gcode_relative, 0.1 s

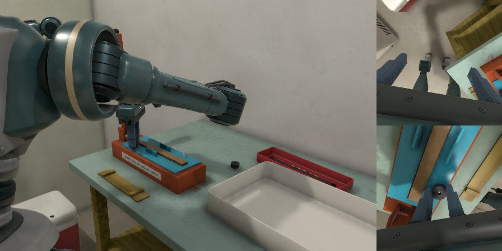R 353 -192 81, -1 0 -100, -100 3 1, 24. L 473 87 192, 0 0 -100, 0 -100 0, 110. Base. Camera -517 -463 462, 93 11 -34, 12 -99 0

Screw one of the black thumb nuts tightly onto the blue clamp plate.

T1 G91 G1 X0.0 Y0.0 Z0.0 A0.1 B0.0 C-5.5 S11.3
